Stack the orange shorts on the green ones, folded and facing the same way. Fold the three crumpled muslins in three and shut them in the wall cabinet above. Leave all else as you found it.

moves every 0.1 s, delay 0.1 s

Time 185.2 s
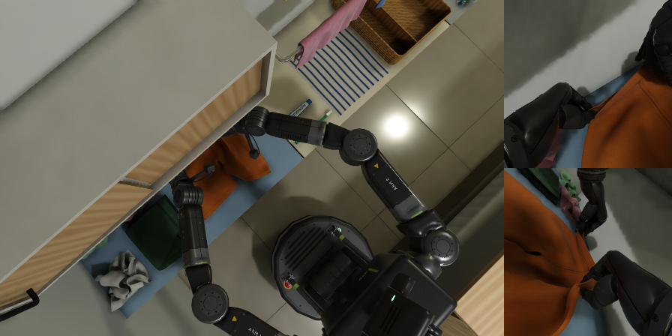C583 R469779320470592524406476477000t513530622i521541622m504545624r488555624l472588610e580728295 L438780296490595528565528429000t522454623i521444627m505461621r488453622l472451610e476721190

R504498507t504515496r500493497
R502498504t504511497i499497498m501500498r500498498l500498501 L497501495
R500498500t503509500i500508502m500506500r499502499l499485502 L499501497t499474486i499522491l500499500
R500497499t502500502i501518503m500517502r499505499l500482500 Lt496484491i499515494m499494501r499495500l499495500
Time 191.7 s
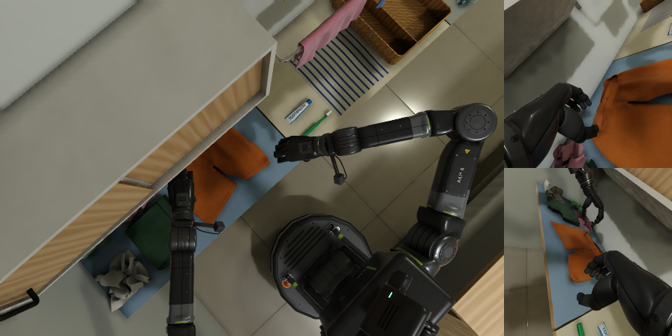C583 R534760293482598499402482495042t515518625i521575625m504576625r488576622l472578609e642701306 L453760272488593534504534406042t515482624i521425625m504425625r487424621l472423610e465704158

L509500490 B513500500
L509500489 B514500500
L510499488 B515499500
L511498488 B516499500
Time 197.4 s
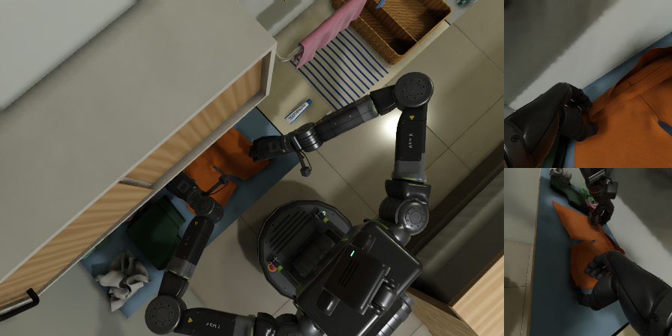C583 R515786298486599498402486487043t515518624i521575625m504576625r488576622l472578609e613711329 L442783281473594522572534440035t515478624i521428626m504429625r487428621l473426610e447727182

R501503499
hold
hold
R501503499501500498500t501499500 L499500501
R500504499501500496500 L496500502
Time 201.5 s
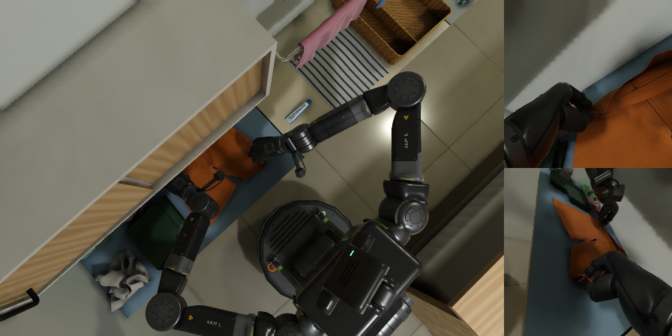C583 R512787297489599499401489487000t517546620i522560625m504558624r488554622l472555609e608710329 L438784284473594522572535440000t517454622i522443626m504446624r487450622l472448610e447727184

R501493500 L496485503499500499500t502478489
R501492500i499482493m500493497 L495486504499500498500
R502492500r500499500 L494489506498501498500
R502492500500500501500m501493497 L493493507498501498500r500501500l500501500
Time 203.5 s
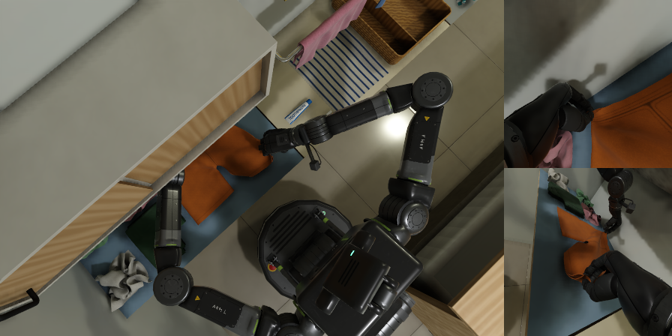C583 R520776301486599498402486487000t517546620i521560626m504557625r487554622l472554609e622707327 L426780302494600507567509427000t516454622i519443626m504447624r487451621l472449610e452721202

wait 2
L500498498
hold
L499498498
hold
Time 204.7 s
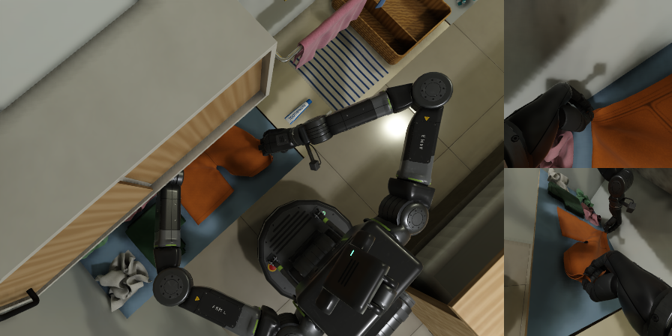C583 R520776302486599498402486487000t517546620i521560626m504557625r487554622l472554609e622707327 L426780301494600506568509427000t516454622i519443626m504447624r487451621l472449610e452721202

R514498502 L513504503498500499500
R513499502e513507497 L513504503498500499500
R512500502e513509497 L512505502498500498500
R511500502e512509497 L512506502498500498500
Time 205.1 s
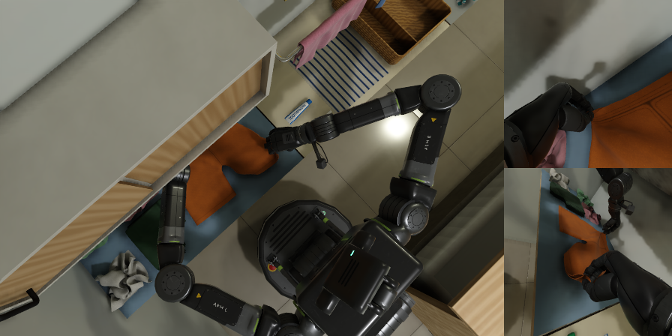C583 R526776303486599498402486487000t517546620i521560626m504557625r487554622l472554609e628709326 L432782303496600504568506427000t516454622i519443626m504447624r487451621l472449610e453722204

R510501501 L511506502498500498500
R509503500 L510507501497500497500
R506502500 L506502501
hold
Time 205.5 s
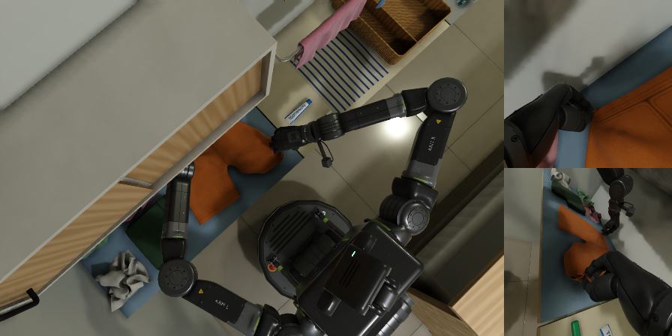C583 R530777304486599498402486487000t517546620i521560626m504557625r487554622l472554609e634712325 L436785304500600500568500427000t516454622i519443626m504447624r487451621l472449610e455722207

L501500499
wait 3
Lt502481491i501518493m500506498r500499500l500499500
L500498498t501494497i501509496m500500499r500494500l500495500
Lt499509501i501499498m500494500r500490500l500490500
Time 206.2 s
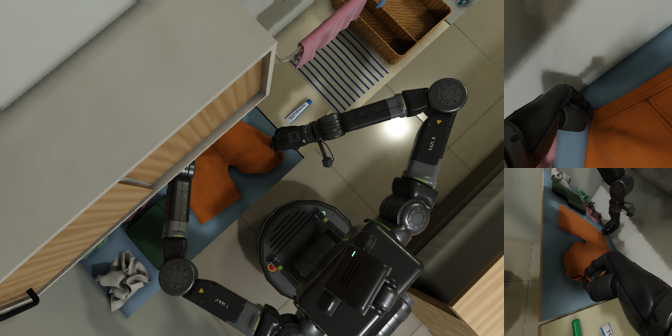C583 R530778304486599498402486487000t517546620i521560626m504557625r487554622l472554609e634712325 L436785304500600500568500427000t516454622i520443626m504446624r487451621l472449610e455723207

Lt498515502i500495499m500492500r501492500l500488500
Lt498517503m500492501r500492500l500493500
Lt499510502m500496501l500496500
L500498499500501500500i500498500m500498501r500495500l500497500
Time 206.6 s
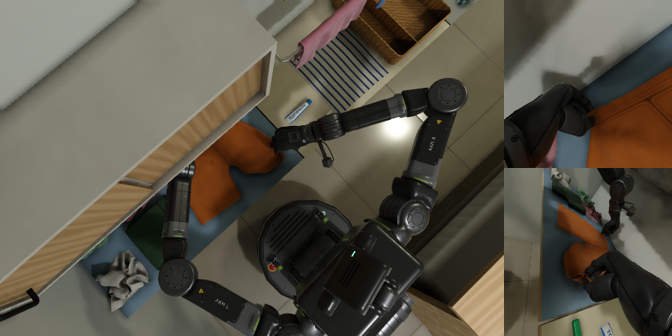C583 R530778304486599498402486487000t517546620i521560626m504557625r488553622l472554609e634712325 L436785304500600500568500427013t515467624i521439625m504439625r488441621l472437610e455723207

L504489499501505501500t500506500i500493500m500493500r500492500l500492500
L508480499503509503500t500501500i500498500m500498500r500498500l500498500
L510479500503513504500t500505500i500494500m500494500r500494500l500494499
L512485502502515503500t500501500i500498500m500499500r500498500l500498499
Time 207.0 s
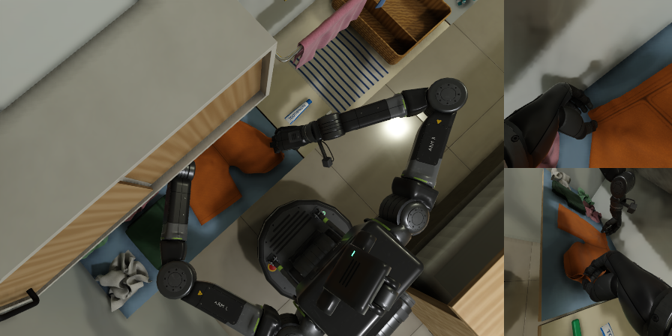C583 R530778304486599498402486487000t517546620i521560626m504557625r488553622l472554609e634712325 L437783304499600501564502423024t515473624i521434625m504434625r488433621l472431610e454721205

L513490505501515502500t500506500i500493500m500494500r500493500l500493500
L515492508501515502500t500502500i500499500m500499500r500499500l500499500e500496502
L515494509501515503500t500506500i500495500m500494500r500495500l501495500e501496504
L516496509501515503500m500496500
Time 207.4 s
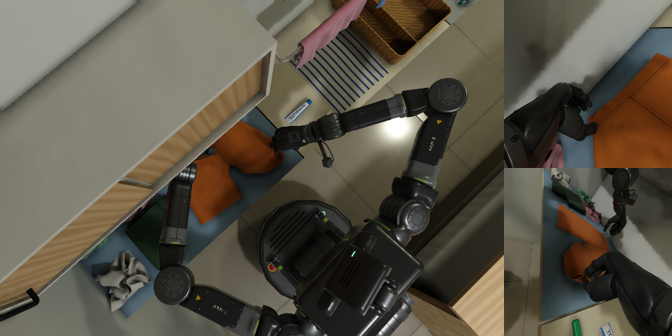C583 R530777304486599498402486487000t517546620i521560626m504557625r488553622l472554609e634712325 L442777306495600504546506412033t515477624i521429625m504429625r488428621l472426609e453719203

L517496510501514503500
L517498511500514502500
L518499512499515502500
L520500514498515503500
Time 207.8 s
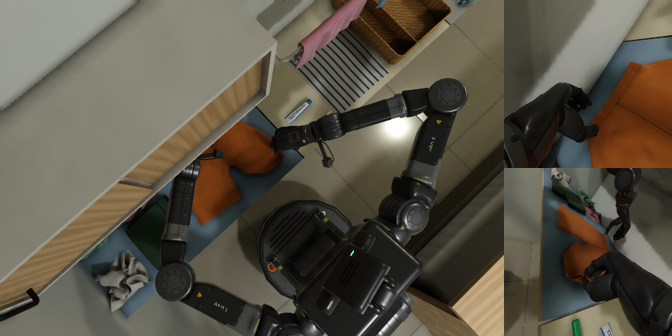C583 R530777304486599498402486487000t517546620i521560626m504557625r488553622l472554609e634712325 L449776311491599507526509404041t515481624i522425625m504425625r488425621l473423609e454719206

L521499516498515503500
L522499517499515503500
L523499518499515503500
L523499517499514503500e514502521
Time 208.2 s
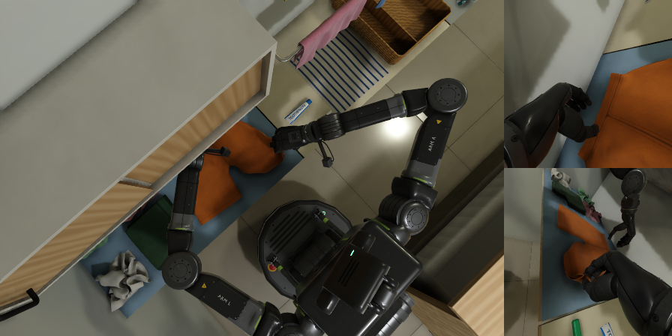C583 R530778304486599498402486487000t517546620i521560626m504557625r488553622l472554609e634712325 L459776318488599506501506400041t515481624i522425625m504425625r488425621l473423609e458721213

L516498511500509501500
L506498504
L500499499500500500500
hold
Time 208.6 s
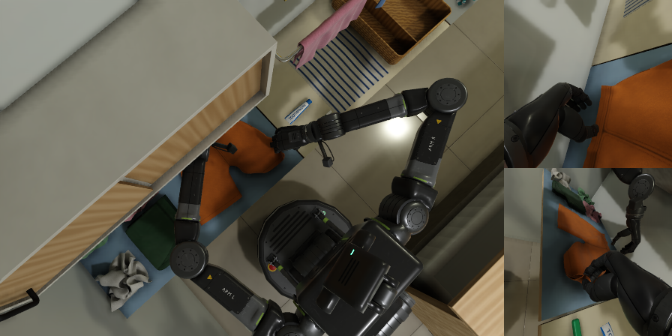C583 R530778304486599498402486487000t517546620i521560626m504557625r488553622l472554609e634712325 L465776324487599507487505401041t515481624i522425625m504425625r488425621l473423609e462722219

L501499500500501500500
L509500508500505500500
L519502517499509501500
L522503521498511502500
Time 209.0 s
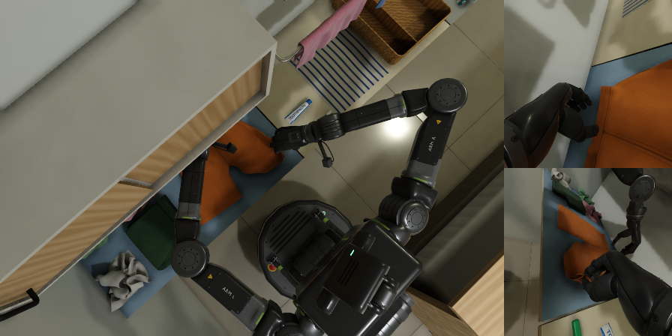C583 R530777304486599498402486487000t517546620i521560626m504557625r488553622l472554609e634712325 L466776325487599507484505401041t515481624i522425625m504425625r488425621l473423609e464723220

L521504519498512502500
L516505514498512501500
L512506510498511501500
L507507506499509501500
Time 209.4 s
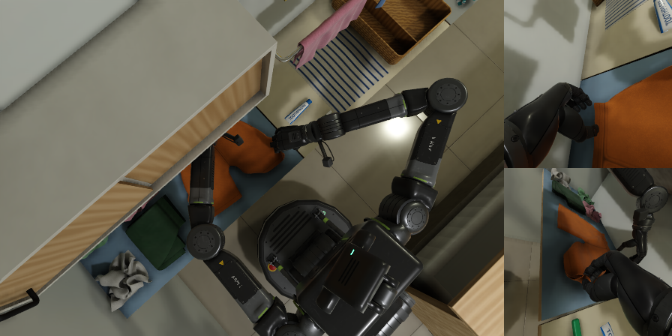C583 R530778304486599498402486487000t517546620i521560626m504557625r488553622l472554609e634712325 L475778334486599506467501406041t515481624i522425625m504425625r488425621l473423609e474726231

L505507503500506501500
L502508500500504500500
L501510499501503500500
L501512499501503500500
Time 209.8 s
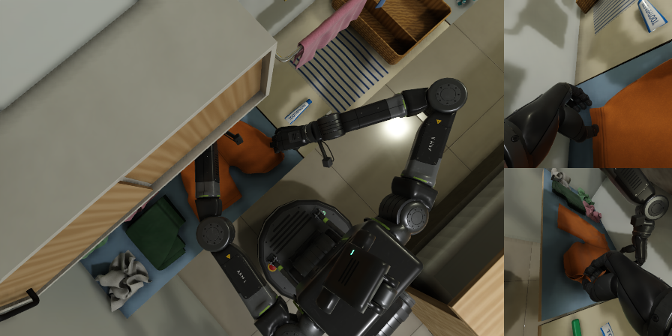C583 R530777304486599498402486487000t517546620i521560626m504557625r488553622l472554609e634712325 L477782336486599506458500409041t515481624i522425625m504425625r488425621l473423609e479729235

L501512499500503500500
L501507499500502500500
hold
L500501498
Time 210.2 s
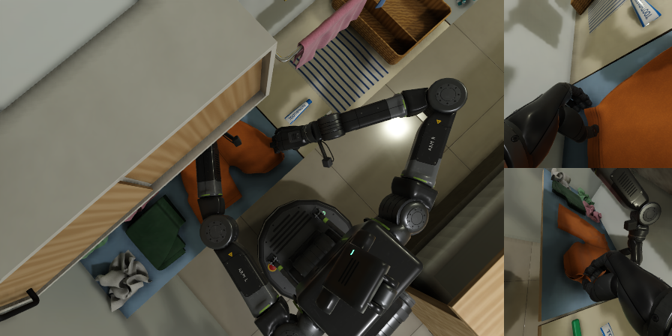C583 R530777304486599498402486487000t517546620i521560626m504557625r488553622l472554609e634712325 L477787336486599507454500411042t515482624i521425625m504425625r488425621l473423609e481732236

Li499499500
Lt501498500i499502500m500502500r500502500l500502500
Lt501495500m500501500r500506500l500506500
L499500498t501490498i500504499m500502499
L499500497t502482497i500508499m500504499r500504500
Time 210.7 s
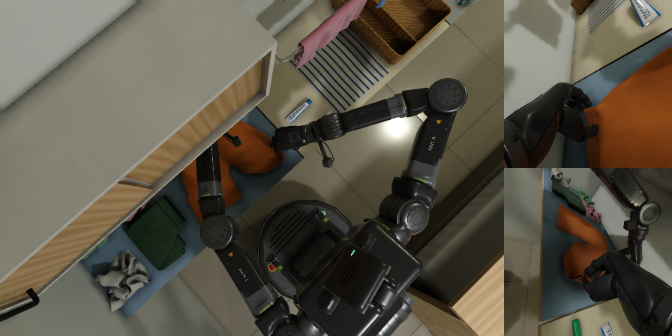C583 R530778304486599498402486487000t517546620i521560626m504557625r488553622l472554609e634712325 L477787336486599507454500411039t515480624i520426625m504426625r488428621l473427609e481732236

L499500497500500499500t502481496i500509499m500505499r500502500l500502500
L499500496t502478493i500512497m500507498r500502500l500502500
Lt502479492i500513497m500509498r500504500l500504500
L499499497500500499500t501487495r500505500l500505500
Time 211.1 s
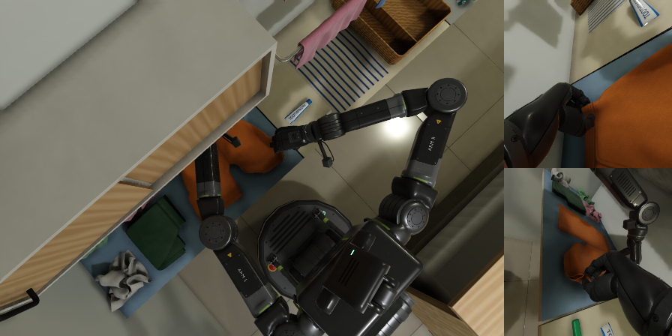C583 R530778304486599498402486487000t517546620i521560626m504557625r488553622l472554609e634712325 L477787335487599507454500411005t517456619i521439623m504433623r488432621l473430609e480732235

L499498497t501493498i500507499m500505500r500505500l500505500
L499498496i500508498m500503500r500505500l500505500
L499498496499500500500t501493498i500509498m500503500r500504500l500504500
L499499497i499510497m500503500r500503500l500503500
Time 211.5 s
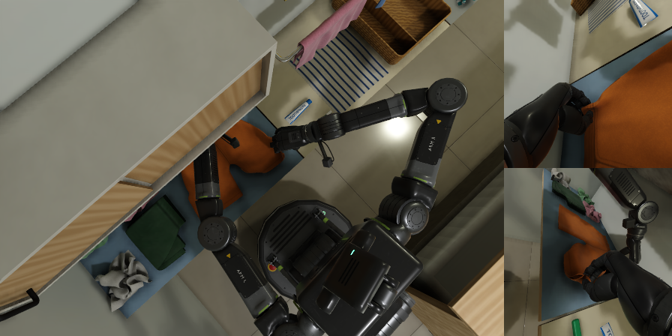C583 R530777304486599498402486487000t517546620i521560626m504557625r488553622l472554609e634712325 L477787335488599507454501411000t517453618i521439624m504439623r488438621l473436609e479733235

L500499497t501491497i499511497m500504500r500503500l500503500
L499499497500500499500i499512496r500503500l500503500
L498499497t500498500i500508498m500501500
L499499497t500499500r500502500l500502500
